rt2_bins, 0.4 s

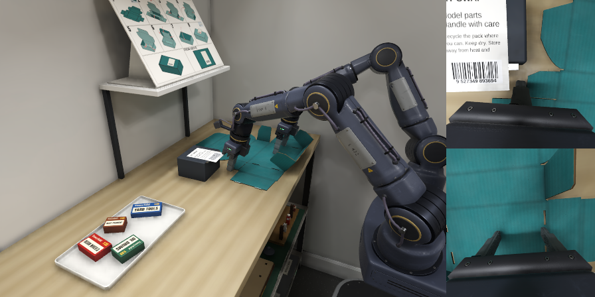R 557 -138 16, 22 1 -98, 7 -100 0, 86. L 634 120 14, 26 2 -97, 6 -100 0, 0. Base. Camera 108 912 528, 52 -74 -42, -82 -57 -1

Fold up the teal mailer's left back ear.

0 128 128 128 128 128 128 56 128 126 140 128 128 128 255 128 128 128
